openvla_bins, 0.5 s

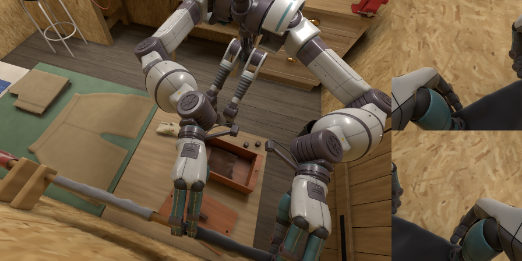R -13 186 376, -8 99 11, -17 10 -98, 11, tips 21 43 154, 30 73 155, 6 76 155. L 158 244 356, -41 90 12, 15 -6 99, 16, tips 21 -43 154, 30 -78 155, 6 -80 155. Camera 1690, 2 -48 -88

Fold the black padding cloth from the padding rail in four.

128 126 128 128 128 128 0 128 128 128 128 128 128 128 128 128 129 126 128 128 128 128 2 128 128 128 128 128 128 128 128 128
